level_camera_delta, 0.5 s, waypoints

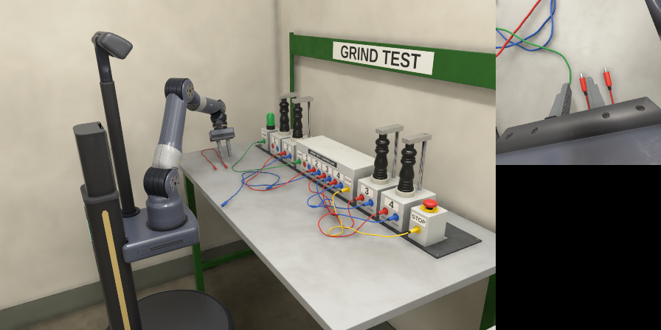R -135 668 1833, 15 90 -41, -94 0 -34, 28. Base. Camera 1581, -2 37 93, 100 5 0

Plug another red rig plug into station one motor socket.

R494510503500506501500 B500500500
